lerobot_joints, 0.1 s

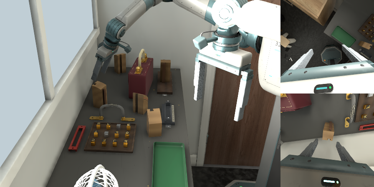R joints -21 111 -1 99 81 -60 -97, 512 -719 177, 18 -36 -92, 89 46 -1, 80. L joints 113 18 -90 88 -68 98 -108, 588 30 377, 0 0 -100, 0 -100 0, 128. Torso joints 702. Base. Camera 1214 471 812, -55 -68 -48, -78 63 0
{"right_j1.pos": -20.5, "right_j2.pos": 110.6, "right_j3.pos": -1.4, "right_j4.pos": 98.7, "right_j5.pos": 81.3, "right_j6.pos": -60.1, "right_j7.pos": -97.2, "right_grip.pos": 63, "left_j1.pos": 112.7, "left_j2.pos": 17.6, "left_j3.pos": -89.7, "left_j4.pos": 88.4, "left_j5.pos": -68.4, "left_j6.pos": 97.5, "left_j7.pos": -107.7, "left_grip.pos": 100, "t1.pos": 701.8, "forward.pos": 0.0, "left.pos": 0.0, "turn_left.pos": 0.0}

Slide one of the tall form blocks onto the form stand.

{"right_j1.pos": -25.4, "right_j2.pos": 109.8, "right_j3.pos": 0.5, "right_j4.pos": 96.7, "right_j5.pos": 79.8, "right_j6.pos": -57.1, "right_j7.pos": -97.5, "right_grip.pos": 63, "left_j1.pos": 112.7, "left_j2.pos": 17.7, "left_j3.pos": -89.7, "left_j4.pos": 88.5, "left_j5.pos": -68.4, "left_j6.pos": 97.6, "left_j7.pos": -107.7, "left_grip.pos": 100, "t1.pos": 701.8, "forward.pos": 0.0, "left.pos": 0.0, "turn_left.pos": 0.0}
